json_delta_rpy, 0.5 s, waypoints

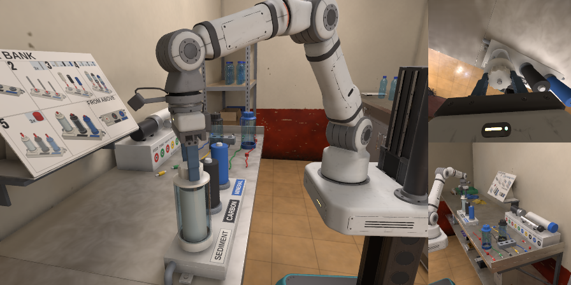R 526 378 213, -2 0 -100, 37 -93 -1, 49. Base. Camera 431 832 413, 9 -95 -30, -100 -9 -3

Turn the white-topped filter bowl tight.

{"arm": {"position": {"x": 0.2, "y": 0.3, "z": -1.5}, "rotation": {"roll": -1.0, "pitch": -0.8, "yaw": -61.4}, "grip": 0.36}, "base": {"forward": -0.1, "left": 0.0, "turn_left": 0.0}}
